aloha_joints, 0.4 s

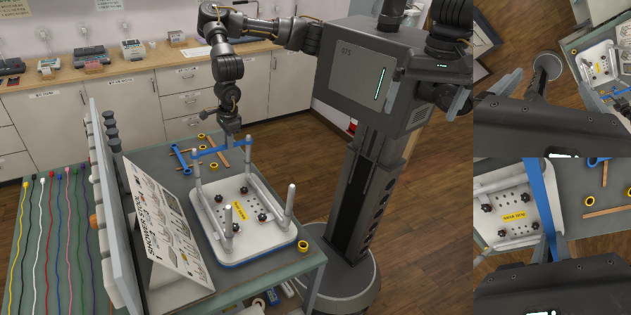R joints 105 32 -118 116 -67 3 0, 465 -233 233, -1 0 -100, -15 -99 0, 17. L joints 160 45 -107 136 -79 58 -141, 301 281 558, 0 0 -100, 64 -76 0, 110. Torso joints 851. Base. Camera 937 552 876, -43 -67 -61, -84 54 -1
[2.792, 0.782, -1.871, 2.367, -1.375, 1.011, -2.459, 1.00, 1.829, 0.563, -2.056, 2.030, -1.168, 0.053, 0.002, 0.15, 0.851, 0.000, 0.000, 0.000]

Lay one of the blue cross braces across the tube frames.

[2.792, 0.781, -1.872, 2.363, -1.378, 1.012, -2.464, 1.00, 1.701, 0.538, -2.117, 1.958, -1.083, -0.072, -0.049, 0.00, 0.850, 0.000, 0.000, 0.000]
